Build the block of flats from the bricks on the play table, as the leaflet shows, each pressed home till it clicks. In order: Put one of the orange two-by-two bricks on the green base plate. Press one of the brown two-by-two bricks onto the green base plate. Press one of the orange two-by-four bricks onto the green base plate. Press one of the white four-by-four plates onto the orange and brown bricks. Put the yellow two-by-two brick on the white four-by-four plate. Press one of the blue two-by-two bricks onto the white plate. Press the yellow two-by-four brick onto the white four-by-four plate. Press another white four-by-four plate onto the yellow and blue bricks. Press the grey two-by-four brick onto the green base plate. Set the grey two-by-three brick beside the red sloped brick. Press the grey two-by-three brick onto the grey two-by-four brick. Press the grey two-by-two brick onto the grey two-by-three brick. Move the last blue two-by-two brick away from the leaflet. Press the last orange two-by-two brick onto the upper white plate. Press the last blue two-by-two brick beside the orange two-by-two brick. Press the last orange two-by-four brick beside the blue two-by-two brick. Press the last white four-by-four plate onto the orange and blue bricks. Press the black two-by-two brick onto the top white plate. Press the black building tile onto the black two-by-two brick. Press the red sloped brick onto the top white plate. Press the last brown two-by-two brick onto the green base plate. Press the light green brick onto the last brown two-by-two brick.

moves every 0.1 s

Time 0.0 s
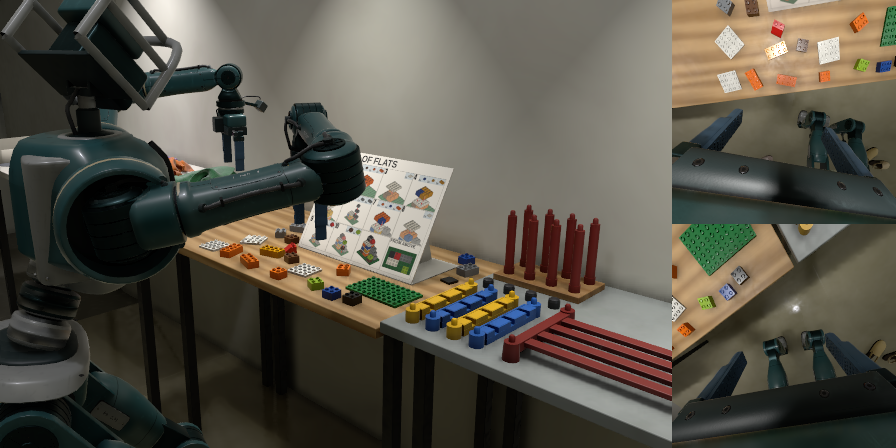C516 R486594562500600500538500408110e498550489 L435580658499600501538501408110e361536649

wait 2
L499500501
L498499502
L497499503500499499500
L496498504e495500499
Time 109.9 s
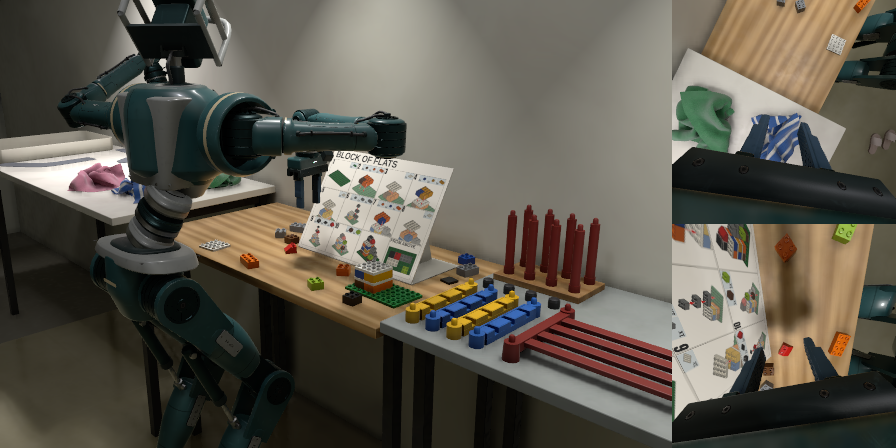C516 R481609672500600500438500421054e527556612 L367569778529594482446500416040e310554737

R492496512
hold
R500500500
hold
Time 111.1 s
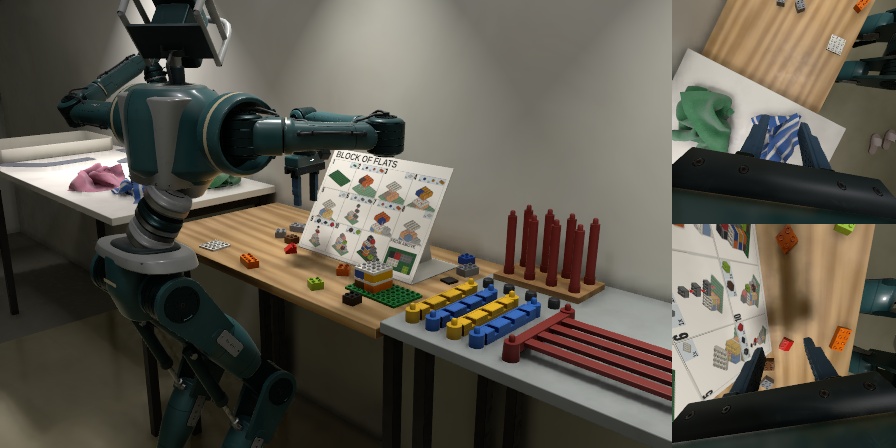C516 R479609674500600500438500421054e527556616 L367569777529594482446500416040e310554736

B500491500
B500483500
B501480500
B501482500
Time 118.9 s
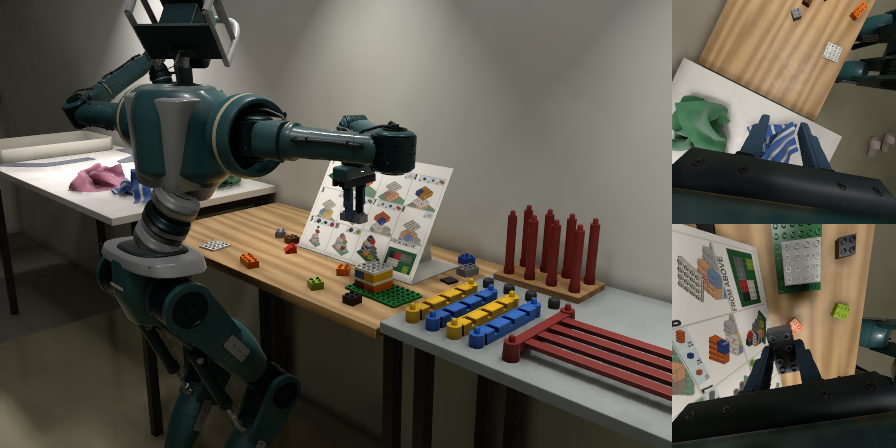C516 R512610641500600500433500426030e528557570 L373569771529594482446500416040e316554730

R532502456500506500500
R532498455500506500500
R531496454499506500500
R529498454499506500500
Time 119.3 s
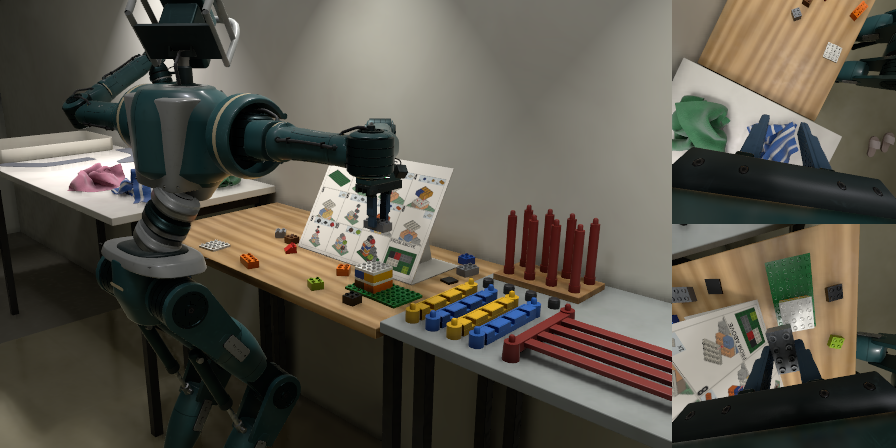C516 R526609621500600500427500432030e515554549 L373569771529594482446500416040e316554730

R526507458500504499500
R522518463500503499500
R517532471
R512541480e494502494
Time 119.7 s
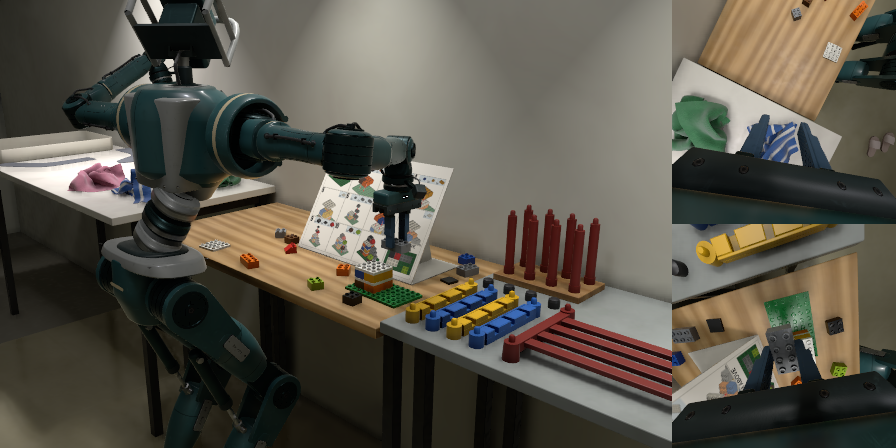C516 R534619607500600500424500435030e505552539 L373569771529594482446500416040e316554730

R507544488
R504542494
R502533497500500500500
R500523499
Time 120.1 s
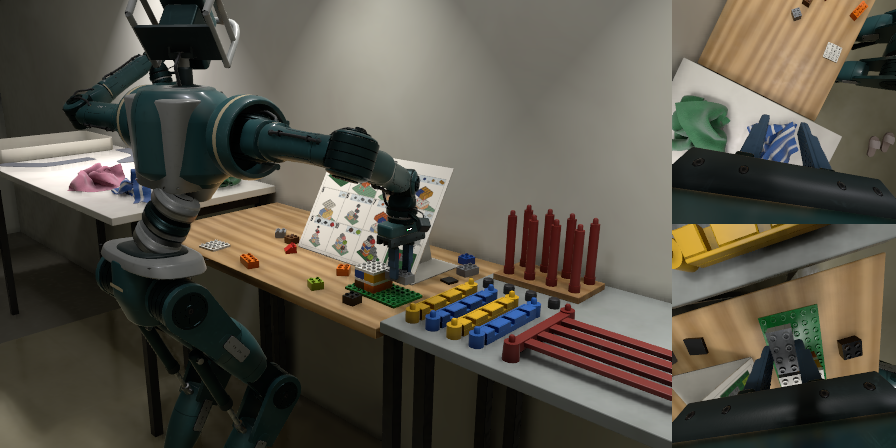C516 R536636604500600500424500435030e506554540 L373569771529594482446500416040e316554731

R500514500
R500508500
R500505500
hold
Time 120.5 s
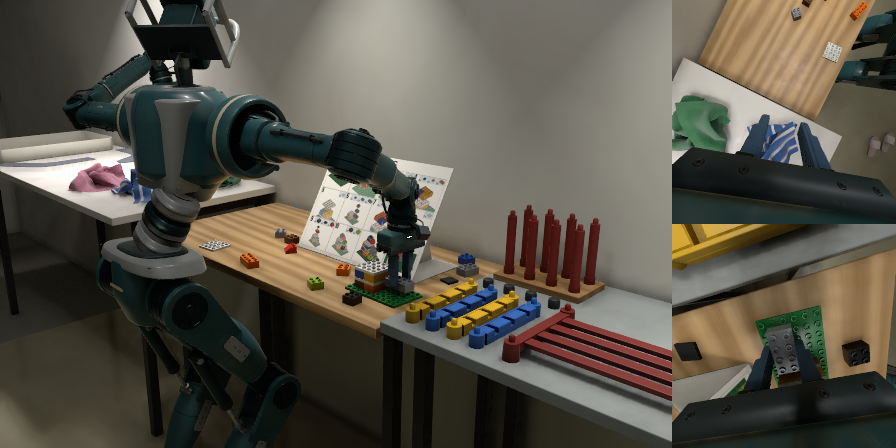C516 R536639604500600500424500435030e507554541 L373569771529594482446500416040e316554731

hold
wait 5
R500501500
hold
hold
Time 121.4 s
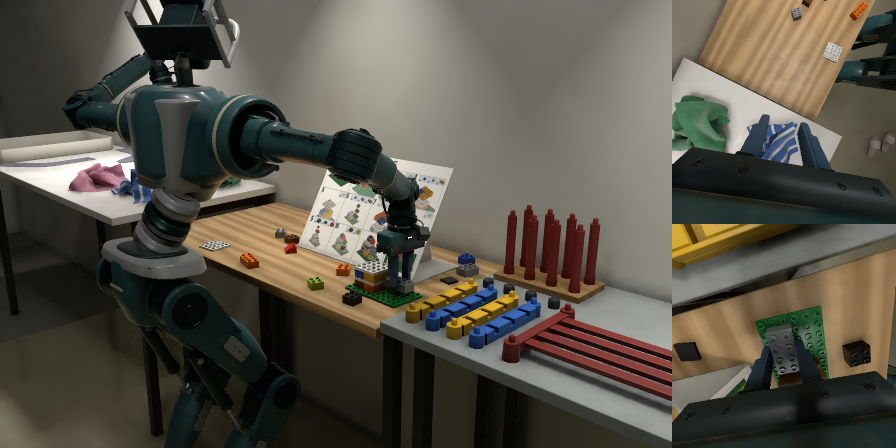C516 R536639604500600500424500435030e508554541 L373569771529594482446500416040e316554731

hold
R498503503
R497505506
R497506504
R499505501
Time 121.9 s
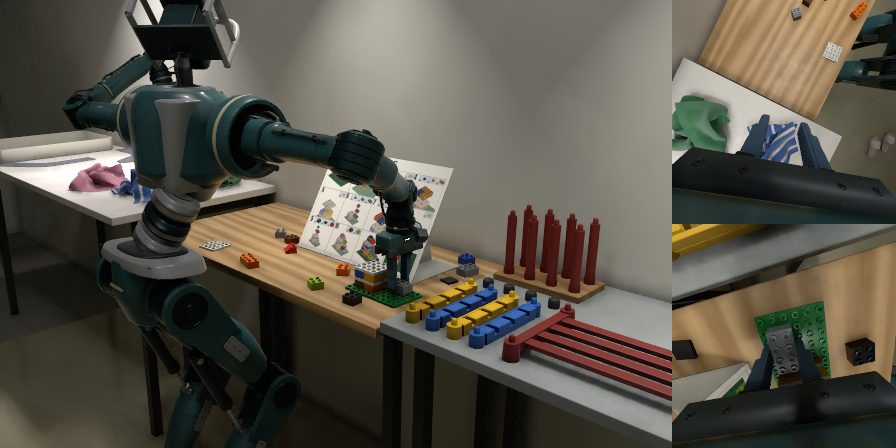C516 R535641606500600500424500435030e509555543 L373569771529594482446500416040e316554731

hold
R500502500
R500502500
R501502501
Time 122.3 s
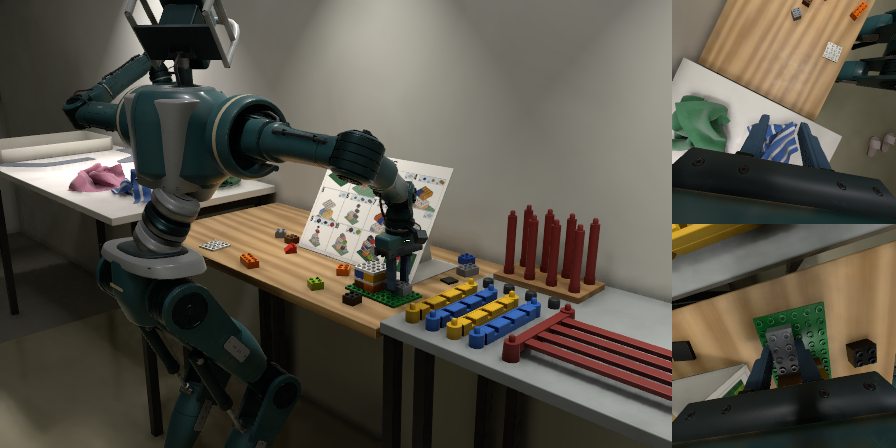C516 R535642605501600500424500435030e509555543 L373569771529594482446500416040e316554731

R500502501
R499504501
R499508500
R499513500
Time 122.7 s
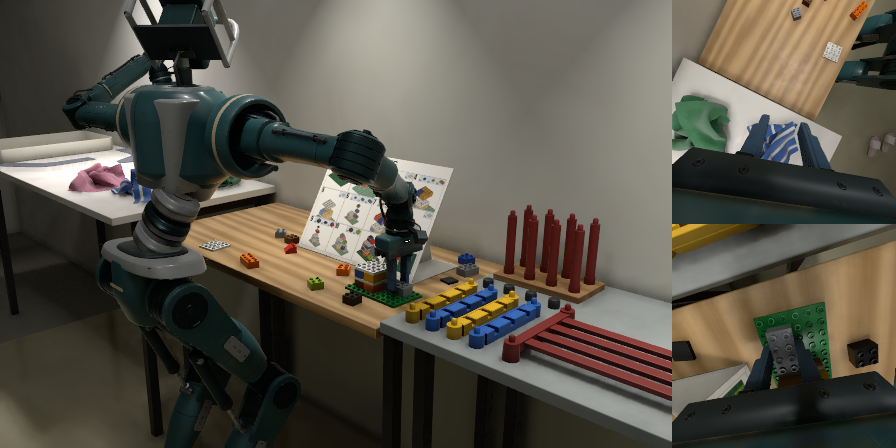C516 R535642606501600500424500435030e509555543 L372569771529594482446500416040e316554731

R499515499
hold
R499507499
R499502499
R499501499
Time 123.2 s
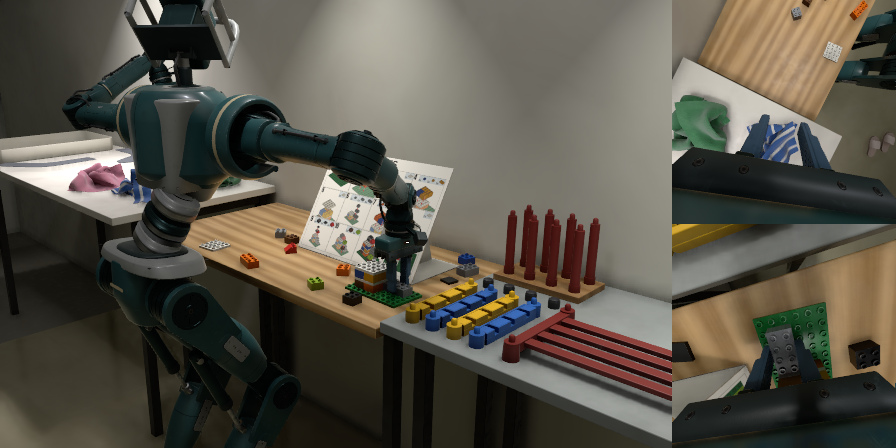C516 R535643606501600500424501435030e509555543 L373569771529594482446500416040e316554731

hold
hold
hold
R500501500500500501510
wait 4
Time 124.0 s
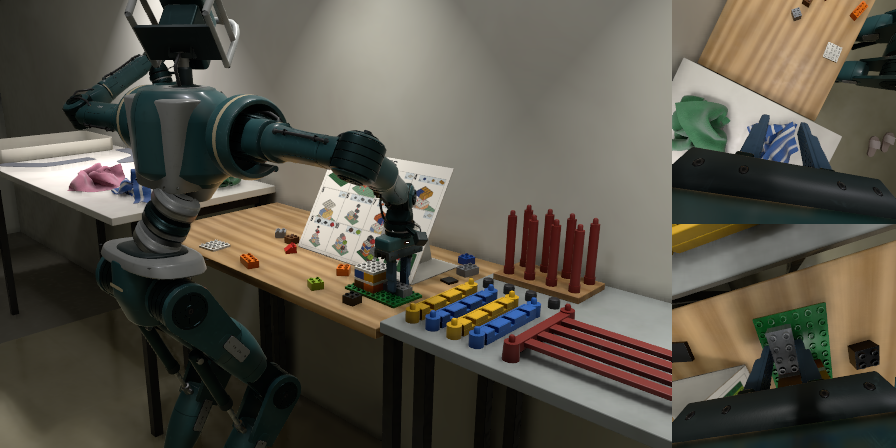C516 R535643606501600500424500435030e509555543 L373569771529594482446500416040e316554731

hold
hold
hold
R500494500
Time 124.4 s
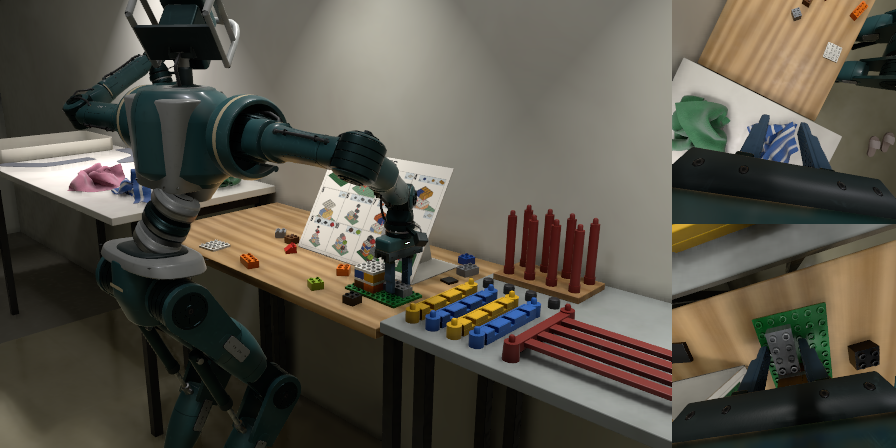C516 R535643606500600500424500435040e509555543 L373569771529594482446500416040e316554731

R501485501
R506478504
R515475508
R525472513501502500527
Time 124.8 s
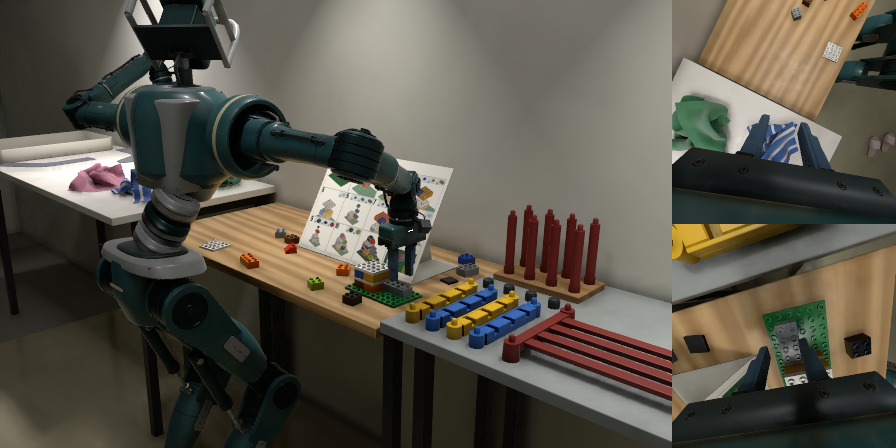C516 R538635607500600500424500435040e509555543 L373569771529594482446500416040e316554731

R530469516501504501500
R534468518502506502500
R537468520503507502500e518500519
R539471521503508502500e520498523
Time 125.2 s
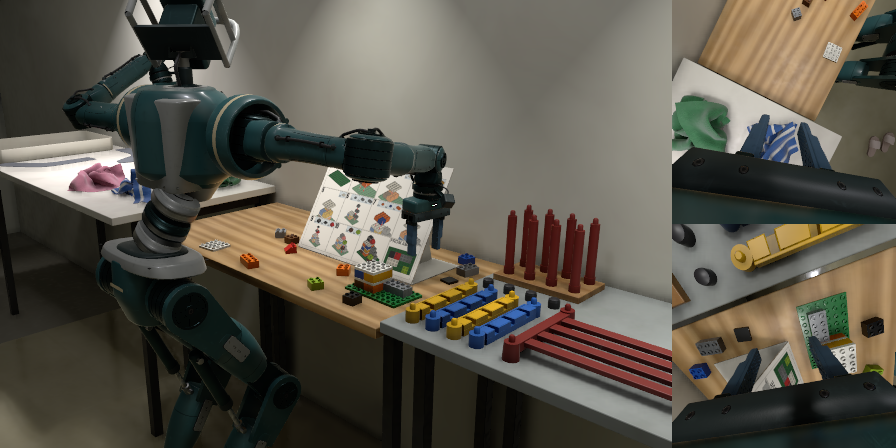C516 R552621615498600503419500441067e515556549 L373569771529594482446500416040e316554731

R540473521503509502500e521498526
R539475522503510502500e520499528
R538475525503510502500e520497532
R535475527503509501500
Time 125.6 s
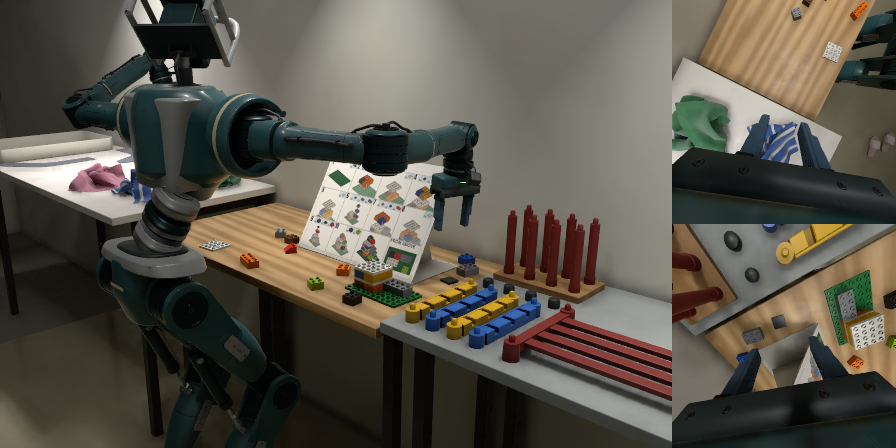C516 R569609624495599509412499453067e524555562 L373569771529594482446500416040e316554730

R530475529503509501500
R523484528503507501500
R517498526503506500500
R511517521502505500500
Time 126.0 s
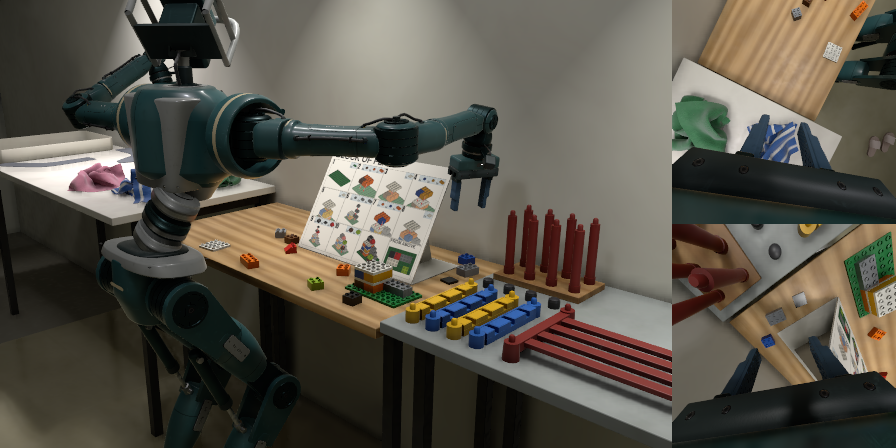C516 R579603636494599514407500463067e530554576 L373569772529594482446500416040e316554730

R506534516502505500500
R503546510502504500500
R502550505
R501547503501501500500
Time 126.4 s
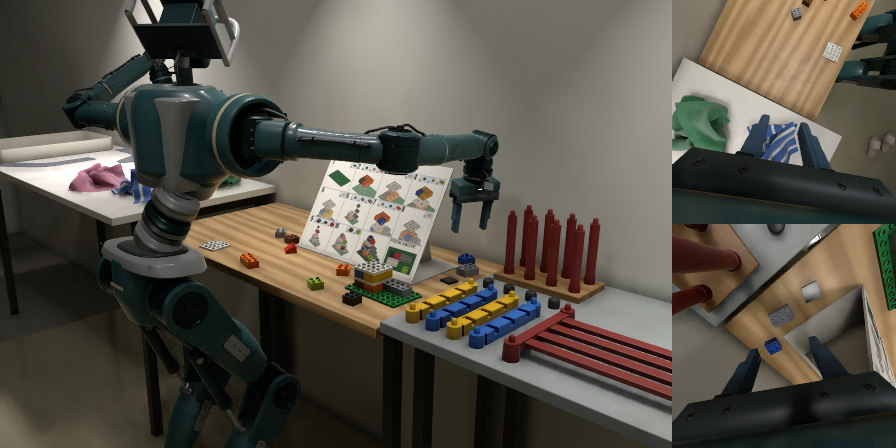C516 R581620641494599516405500468067e531560580 L373569771529594482446500416040e316554730

R500538502
R500527500
R500518500
R500510500
